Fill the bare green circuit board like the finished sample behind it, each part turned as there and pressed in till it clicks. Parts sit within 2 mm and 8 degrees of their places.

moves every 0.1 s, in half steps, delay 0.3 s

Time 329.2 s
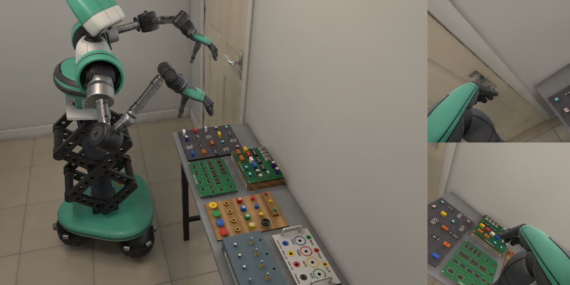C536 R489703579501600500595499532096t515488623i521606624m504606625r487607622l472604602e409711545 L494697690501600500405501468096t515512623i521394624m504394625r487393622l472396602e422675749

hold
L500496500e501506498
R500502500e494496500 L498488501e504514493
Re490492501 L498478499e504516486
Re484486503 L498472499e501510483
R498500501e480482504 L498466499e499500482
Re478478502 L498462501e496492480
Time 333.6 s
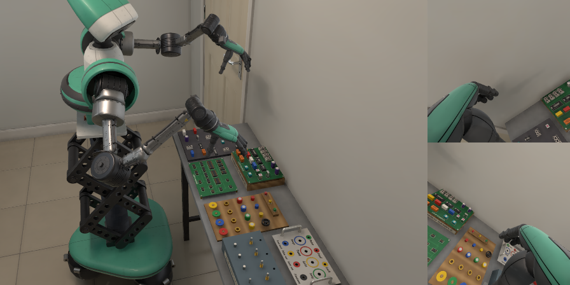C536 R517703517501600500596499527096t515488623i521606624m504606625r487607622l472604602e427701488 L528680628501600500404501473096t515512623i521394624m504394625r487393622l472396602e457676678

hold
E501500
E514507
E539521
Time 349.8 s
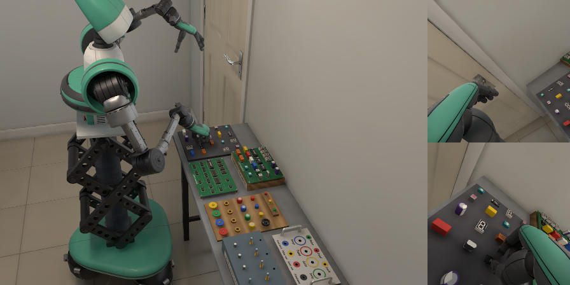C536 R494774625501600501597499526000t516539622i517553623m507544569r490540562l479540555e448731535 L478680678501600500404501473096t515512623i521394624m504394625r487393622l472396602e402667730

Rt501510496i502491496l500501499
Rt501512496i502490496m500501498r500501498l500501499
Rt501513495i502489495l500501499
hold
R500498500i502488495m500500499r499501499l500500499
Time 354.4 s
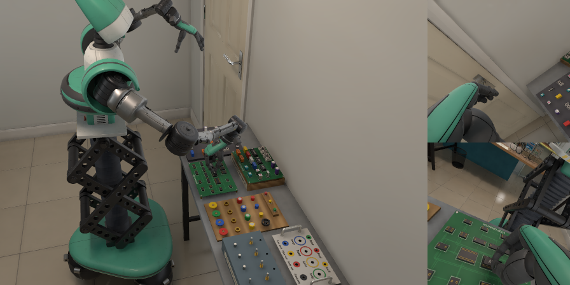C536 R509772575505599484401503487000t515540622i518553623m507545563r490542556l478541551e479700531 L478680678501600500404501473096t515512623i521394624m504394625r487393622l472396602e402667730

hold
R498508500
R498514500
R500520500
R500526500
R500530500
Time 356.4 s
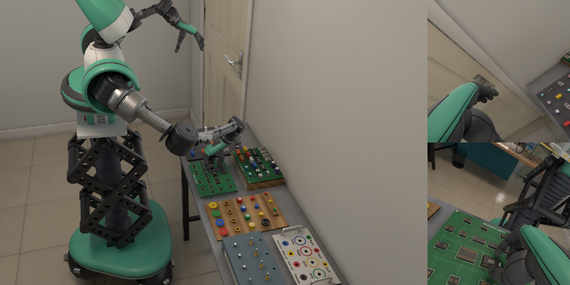C536 R509772576505599485401503487011t515529624i516566626m506545572r490541563l478540557e479701531 L478680678501600500404501473096t515512623i521394624m504394625r487393622l472396602e402667730

R510486530500532500500m500499502l501499501
R513486544502550500500t501507499i501494499m500499500r500499500
R515488554504566500500t500501500i500499500m500500501r500499500
R517490560504574498500e500504506
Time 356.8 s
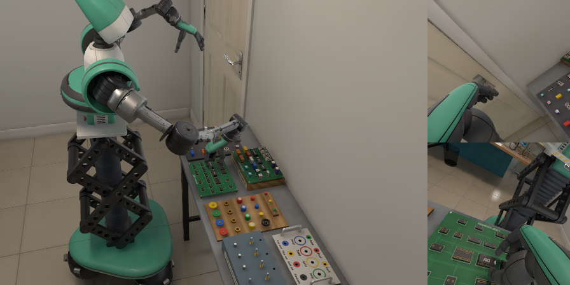C536 R510769579504599484400503496012t515528624i515566626m506544574r490541566l478540559e480701532 L478680678501600500404501473096t515512623i521394624m504394625r487393622l472396602e402667730

R517492564504576498500e498504502
R519494566504576498500e494506498
R519498566504576496500
R519500566504576496500
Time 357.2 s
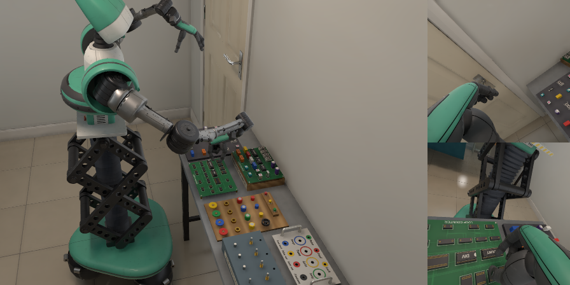C536 R513767590497599486409503541009t515530624i515564626m506544575r490540566l479539559e480702535 L478680678501600500404501473096t515512623i521394624m504394625r487393622l472396602e402667730

R517500566506574494500
R517500566504574494500
R517500566504576494500
R517500566504576494500
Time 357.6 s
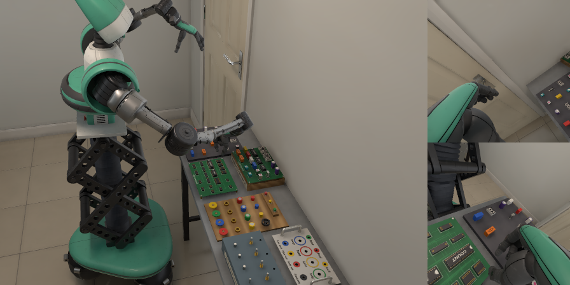C536 R516767603492599491442503581010t515529624i515565626m506544575r490540566l479539560e479704534 L478680678501600500404501473096t515512623i521394624m504394625r487393622l472396602e402667730

R517500566504576494500e492508490
R517500566502576494500e496506500
R517500566500576492500
R517500568500576492500
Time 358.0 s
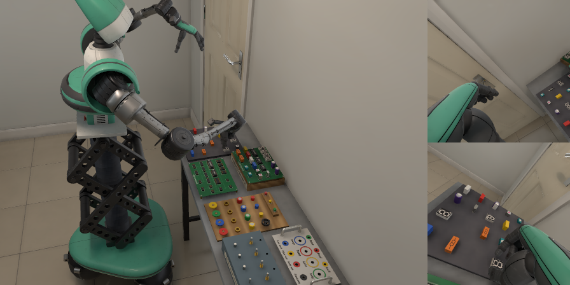C536 R520767617493600497491502600010t515529624i515565626m506544575r490540566l479539560e476707532 L478680678501600500404501473096t515512623i521394624m504394625r487393622l472396602e402667730

R515500568500576494500
R515502568500576494500
R515504568500576492500
R515508564498576492500
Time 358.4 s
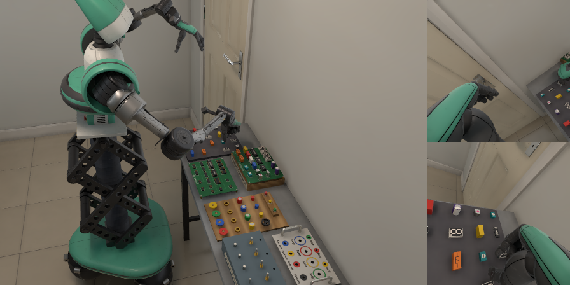C536 R524767631495600501542501591010t515529624i515565626m506544575r490540566l479539560e475709535 L478680678501600500404501473096t515512623i521394624m504394625r487393622l472396602e402667730

R513510558498574494500
R511512546498564496500
R507512536498552496500
R504510522498534496500
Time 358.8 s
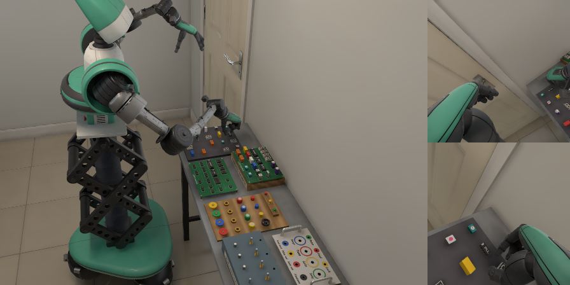C536 R527768644499600502582500557010t515529624i515565626m506544575r490540566l479539560e473714548 L478680678501600500404501473096t515512623i521394624m504394625r487393622l472396602e402667730

R502508510498518496500
R502506502498508498500
hold
hold
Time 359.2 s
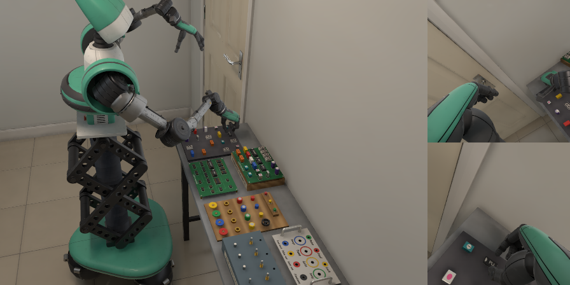C536 R529770650501600502596498528010t515529624i515565626m506544575r490540566l479539560e470717563 L478680678501600500404501473096t515512623i521394624m504394625r487393622l472396602e402667730

hold
R500508498
R500516498
R500518498
R500512500
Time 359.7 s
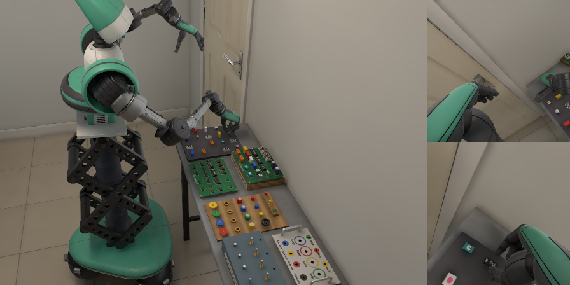C536 R529771650502600501597498526010t515529624i515565626m506544575r490540566l479539560e469717565 L478680678501600500404501473096t515512623i521394624m504394625r487393622l472396602e402667730

hold
hold
Rt500502500i500497500
Rt501504499i501494498m500500499
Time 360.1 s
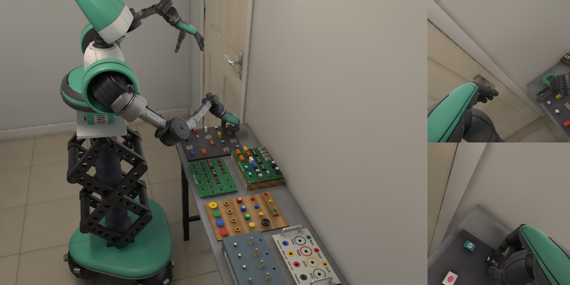C536 R529774650502600501596498526010t515529624i515564626m506544575r490540566l479539560e469717565 L478680678501600500404501473096t515512623i521394624m504394625r487393622l472396602e402667730

Rt501512497i502486496m500500497r500501498l500501498
Rt502519494i503480493r500500497l500500497
Rt502518494i503484494m500500497r500500497l501500497
Rt501510497i501492497m500500497r500500497l501500497
Rt501508497i501492497m500500497r500500497
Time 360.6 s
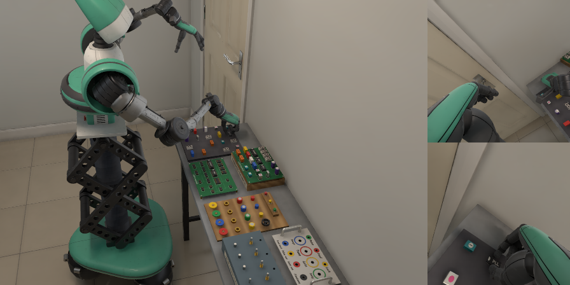C536 R529774650502600501596498526003t515533623i516558624m506544574r490540566l479539559e469717565 L478680678501600500404501473096t515512623i521394624m504394625r487393622l472396602e402667730

Rt500506498i500494498m500500497r500500497l500500498
Rm500500497r500500497l500500498
Rt501511495i502489495m500500497l500500498
Rt501512495m500500497r500501497l500501498
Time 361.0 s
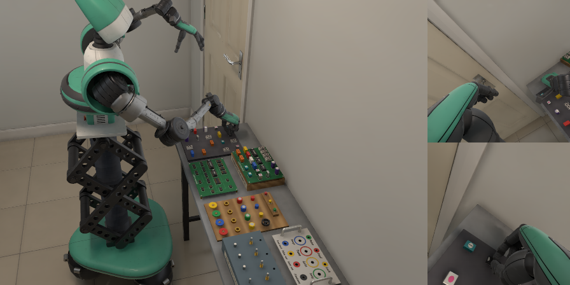C536 R529774650502600501596498526000t516539622i517553623m507544570r490540562l479539555e469717565 L478680678501600500404501473096t515512623i521394624m504394625r487393622l472396602e402667730

Ri502488495m500500497
Rm500500497l500501499
Rr500501499l500501499
Rm500501498
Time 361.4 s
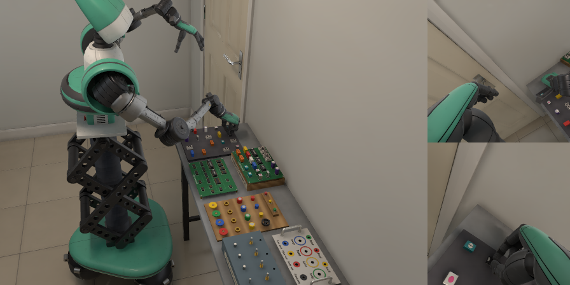C536 R529774650502600501596498526000t516539622i517553623m507544566r490540558l479540553e469717565 L478680678501600500404501473096t515512623i521394624m504394625r487393622l472396602e402667730

hold
R498496498r499501499l500501499
R498486498
R498478492
R496472478i502488494r500501499
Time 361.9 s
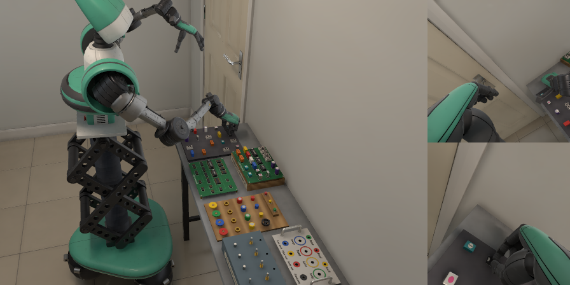C536 R529774650502600501596498526000t516539622i517553623m507545563r490541557l478541551e469717565 L478680678501600500404501473096t515512623i521394624m504394625r487393622l472396602e402667730

R493472456
R489476436t502512495r500501500e505506430
R487482416e499506410
R484486398502502502500e492504396
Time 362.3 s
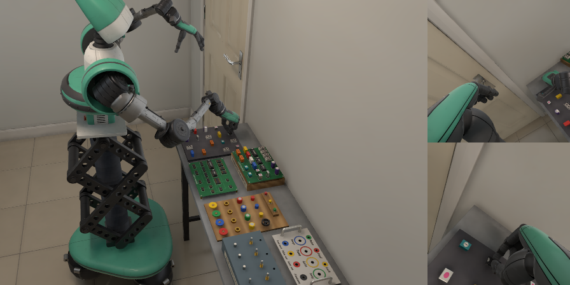C536 R528770647502600501596498526000t515539622i517553623m507545563r490542556l478542551e469717563 L478680678501600500404501473096t515512623i521394624m504394625r487393622l472396602e402667730

R482490388
R480494384502502502500
R480498384502502502500
R480498384
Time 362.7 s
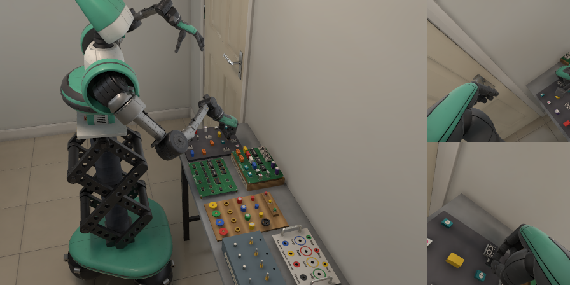C536 R525766630502600502597498525000t515539622i517553623m507545563r490543556l478542551e469719545 L478680678501600500404501473096t515512623i521394624m504394625r487393622l472396602e402667730

R480500384502502502500e466464389
R480500384
R482500384502502500500
R482502384502502500500
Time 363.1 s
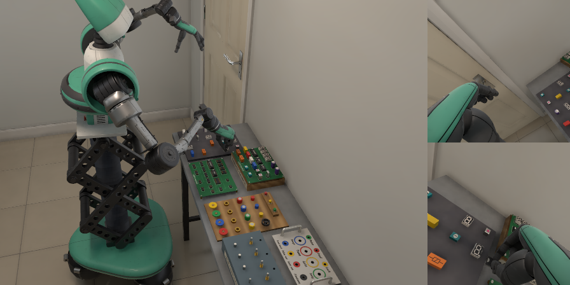C536 R521765606501600503597498524000t515539622i517552623m507545563r490543556l478542551e462717523 L478680678501600500404501473096t515512623i521394624m504394625r487393622l472396602e402667730

R482504388502502502500
R484506396502502502500
R485510412
R487516430502502502500
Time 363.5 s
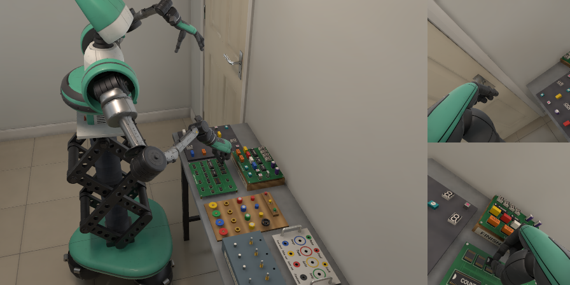C536 R517766583501600505597497523000t515539622i517552623m507545563r490543556l478542551e454706502 L478680678501600500404501473096t515512623i521394624m504394625r487393622l472396602e402667730

R491516452
R494516470
R498512486
hold
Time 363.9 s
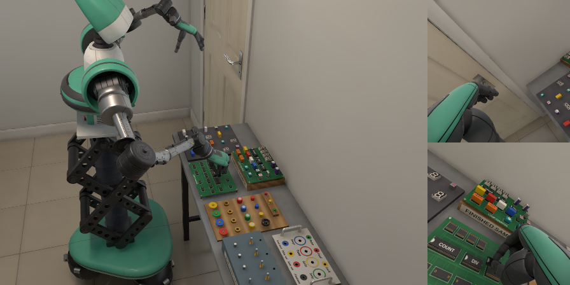C536 R514768566500600507598498522000t515539622i517552623m507545563r490543556l478542551e448692490 L478680678501600500404501473096t515512623i521394624m504394625r487393622l472396602e402667730

R500502498
hold
hold
R498500500506504500500
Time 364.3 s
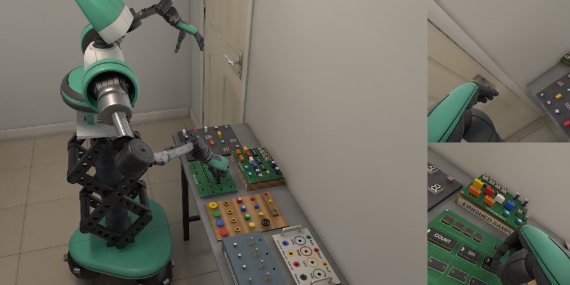C536 R514770563500600507598499522000t515539622i517552623m507545563r490543556l478542551e446690488 L478680678501600500404501473096t515512623i521394624m504394625r487393622l472396602e402667730

R498502498510506500500
R498504498508506500500
R500506498
R500506500
R500506500
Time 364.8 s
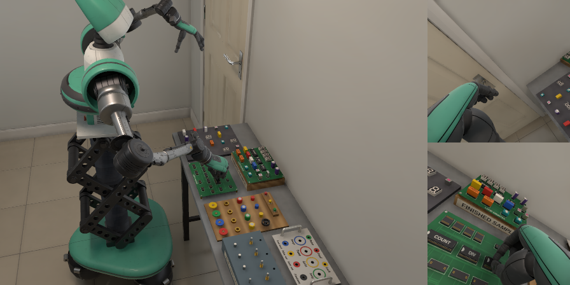C536 R513770563500599511598498519000t515539622i517552623m507545563r490543556l478542551e446689488 L478680678501600500404501473096t515512623i521394624m504394625r487393622l472396602e402667730

hold
hold
R498508500
R498514500
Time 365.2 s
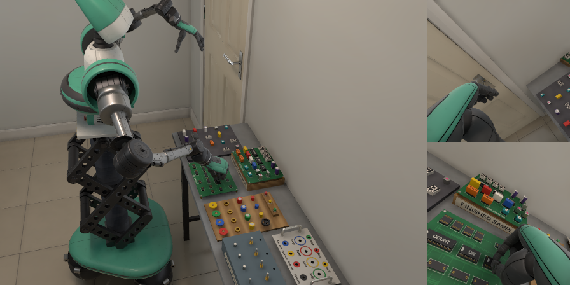C536 R513772563500599511598498519000t515539622i517553623m507545563r490543556l478542551e446690488 L478680678501600500404501473096t515512623i521394624m504394625r487393622l472396602e402667730

R498520498
R498526498
R496530498
R496532498500500502500
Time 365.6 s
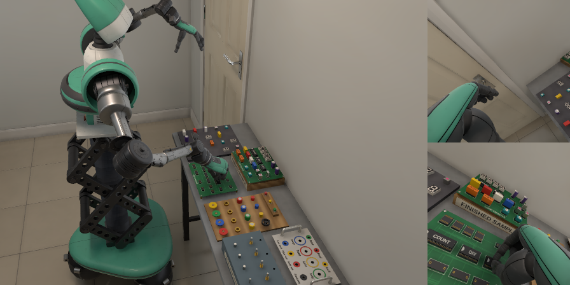C536 R513772563501599511598497519000t515539622i517553623m507545563r490543556l478542551e446690488 L478680678501600500404501473096t515512623i521394624m504394625r487393622l472396602e402667730

R496532498
hold
hold
R498514500t502510497i502491496m500499501l500500501
R500498502t501502500i500499499m500498503r500498503l501499503
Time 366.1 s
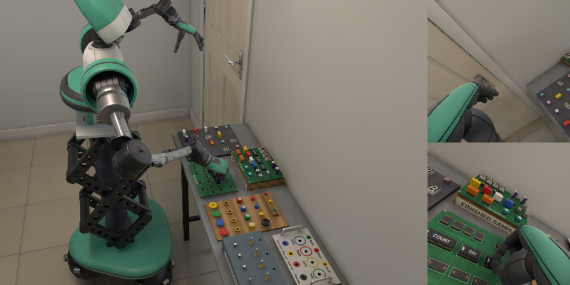C536 R513772563502599512598496519000t515539621i517553623m507545563r490543556l478542551e445691488 L477680678501600500404501473096t515512623i521394624m504394625r487393622l472396602e402667730

R502494502t501492502i499508502m500500506r500499505l501498506
Rt500489503i498512503m500499507r500498506l501498507
R500494502t500488503
R498494502t500493501i499506501m499500502r500500502l500499504
R498490510t500498500m499500502r500500502l500500502
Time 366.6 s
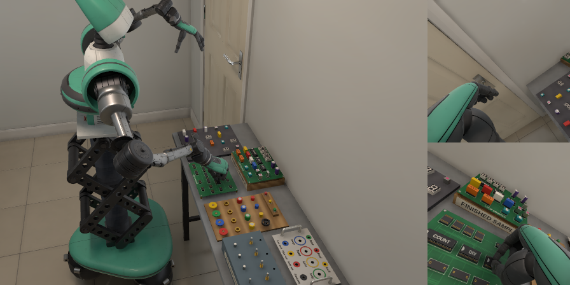C536 R514772563500599511598498519000t515538622i517554623m507544566r490542559l478541553e446690488 L478680678501600500404501473096t515512623i521394624m504394625r487393622l472396602e402668730

R498486520m500500502r500500502l500500501
R495484538m500500502r500500502e512516512
R493486556498498500500t500499500i500502500m500500502r500500502
R489490576496496500500t500494500i500506500m500500502
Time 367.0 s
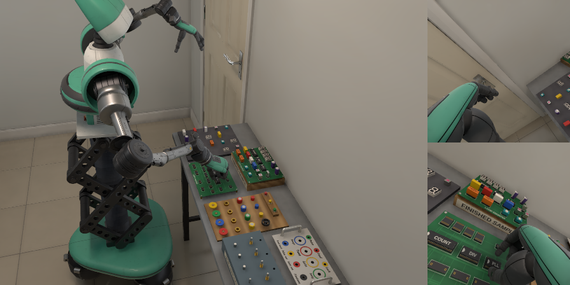C536 R513771564500599512598498519012t515528624i515565626m506544571r490541563l478539559e446690488 L478680678501600500404501473096t515512623i521394624m504394625r487393622l472396602e402667730

R487494592496496500500r500499501
R484496604496496500500
R484498608496496500500
R484500610496496498500
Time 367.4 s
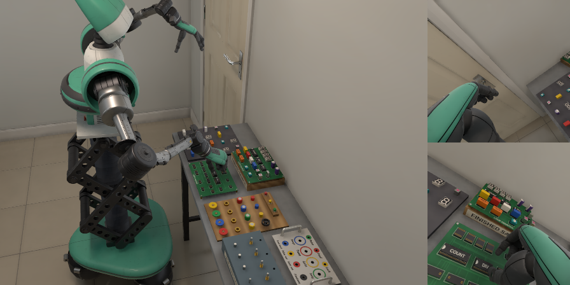C536 R512768575500599511598498520014t515527624i515567626m506544573r490541566l478539560e448696492 L478680678501600500404501473096t515512623i521394624m504394625r487393622l472396602e402667730

R484500612496496498500e529562590
R484500612496496498500e531552594
R484500612496496500500e529544598
R484502610496496500500
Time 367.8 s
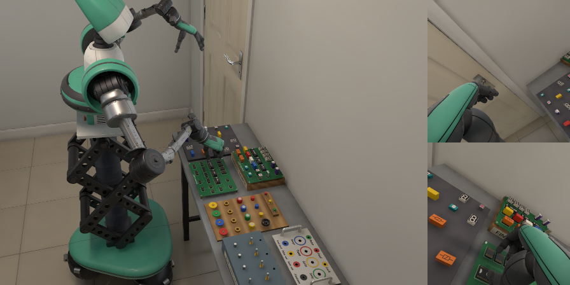C536 R509767596500600508597498522020t515522624i515571626m506544574r490540566l478539560e453712507 L478680678501600500404501473096t515512623i521394624m504394625r487393622l472396602e402667730

R484500610496496498500
R484500602496496498500
R487502594496496498500
R489506576498496500500
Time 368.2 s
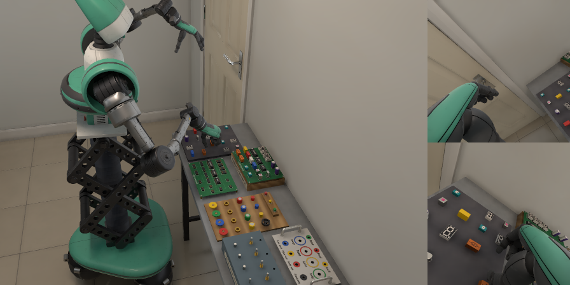C536 R506768618500600505597498525020t515522624i515571626m506544574r490540566l478539560e459722527 L478680678501600500404501473096t515512623i521394624m504394625r487393622l472396602e402667730

R491508560498496500500e507500556
R493510538
R498508520
R498508508
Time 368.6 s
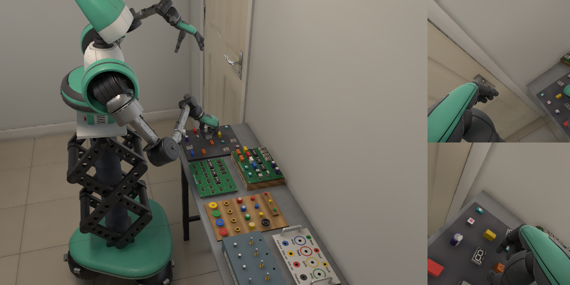C536 R504768637501600502596498528020t515522624i515571626m506544574r490540566l478539560e461725546 L478680678501600500404501473096t515512623i521394624m504394625r487393622l472396602e402667730

hold
hold
hold
R500512498
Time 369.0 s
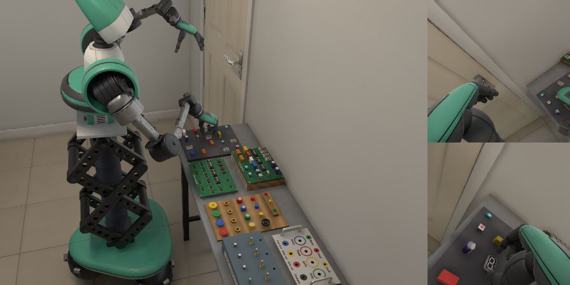C536 R503770643501600501596499529020t515522624i515571626m506544574r490540566l478539560e461725551 L478680678501600500404501473096t515512623i521394624m504394625r487393622l472396602e402667730

R500522496t500502500i500498500
R500522496t500505499i500494499
R500512498500500498500t500502500i500498500
R500506500
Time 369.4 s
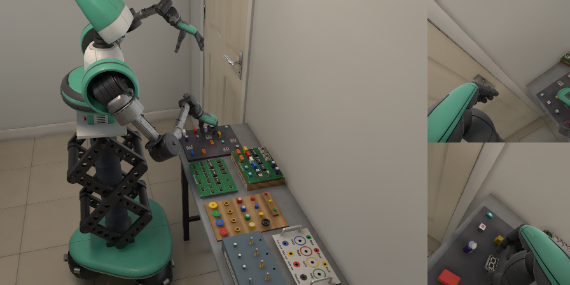C536 R503772643501600501596499529020t515522624i515571626m506544574r490540566l478539560e461725551 L478680678501600500404501473096t515512623i521394624m504394625r487393622l472396602e402667730

hold
R500504500
Rt500501501i499497500
Rt500503501i500494500
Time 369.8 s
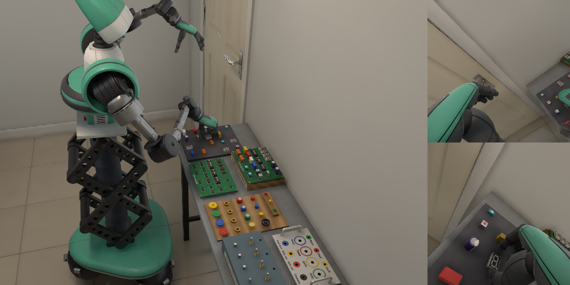C536 R503774642502600501596498529016t515525624i515569626m506544574r490540566l478539560e460726550 L478680678501600500404501473096t515512623i521394624m504394625r487393622l472396602e402667730

Rt500504500
Rt501503500
Rt501506498i501495498
Rt501510497i501491497m500500497r500500498l501500498
Rt502513496i502488496r500500497
